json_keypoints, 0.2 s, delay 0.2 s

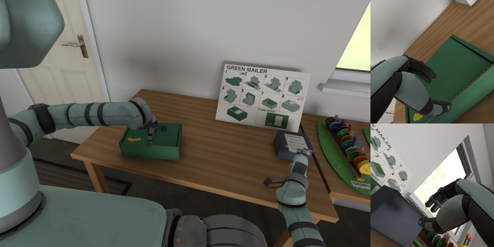R 538 -569 837, 80 -42 -44, 39 -21 90, 20, tips 13 23 104, 18 56 105, 3 56 105. L 529 -17 878, 7 0 -100, -100 -6 -7, 48, tips 13 -9 104, 18 -69 105, 4 -70 105. Base. Camera 10 -191 1323, 81 8 -58, 12 -99 3
{"right": {"points": [443.0, -518.8, 889.6, 530.7, -565.1, 819.2, 546.1, -573.3, 855.1], "thumb": [12.8, 23.3, 104.1], "index": [17.9, 55.7, 105.4], "middle": [3.5, 55.8, 105.1]}, "left": {"points": [520.6, -16.9, 997.3, 495.4, -18.4, 875.1, 563.1, -14.6, 880.0], "thumb": [12.9, -9.2, 104.2], "index": [17.8, -69.5, 105.2], "middle": [3.6, -70.1, 105.0]}, "base": [0.0, 0.0, 0.000]}

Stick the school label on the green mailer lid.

{"right": {"points": [452.5, -521.6, 890.1, 539.8, -568.5, 819.7, 555.1, -576.9, 855.5], "thumb": [12.9, 23.1, 104.1], "index": [17.8, 55.1, 105.7], "middle": [3.5, 55.2, 104.7]}, "left": {"points": [520.4, -17.0, 997.3, 495.1, -18.5, 875.1, 563.1, -14.7, 880.1], "thumb": [12.9, -9.5, 104.3], "index": [17.9, -69.2, 105.2], "middle": [3.6, -69.9, 105.0]}, "base": [0.2, -0.1, 0.000]}
